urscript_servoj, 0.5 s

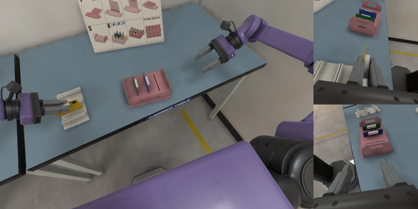R joints 117 80 51 88 125 90 -122, 480 -351 158, 4 82 -57, 100 -5 0, 64. L joints 80 77 88 108 121 60 -94, 482 207 130, 12 -81 -57, -99 -12 -5, 16. Torso joints 736. Base. Head -20 60. Camera 113 -22 615, 47 -17 -87, -34 -94 0
servoj([2.0394, 1.4008, 0.8893, 1.5441, 2.1821, 1.5703, -2.1225]) # right
rq_move(81) # right
servoj([1.3884, 1.3498, 1.5412, 1.8901, 2.1194, 1.0456, -1.6356]) # left
rq_move(212) # left
set_torso([0.736])
set_base([0.000, 0.000, 0.0000])
set_head([-0.3488, 1.0519])

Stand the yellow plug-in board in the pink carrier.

servoj([2.0393, 1.3999, 0.8893, 1.5426, 2.1825, 1.5710, -2.1230]) # right
servoj([1.4897, 1.2954, 1.5522, 2.1583, 1.7129, 0.7215, -0.7183]) # left
rq_move(254) # left
